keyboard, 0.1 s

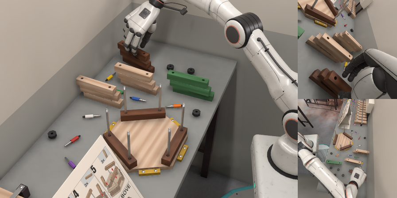R -46 868 1345, -20 96 18, -66 0 -75, 39, tips 21 37 177, 34 97 178, 9 96 178, -14 57 93, -31 55 84. Base. Camera 969, 0 65 76, 100 0 0

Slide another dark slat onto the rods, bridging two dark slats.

> a1 f5 s1 x7 thumb 0 2 0 index 0 -3 0 middle 0 -3 0
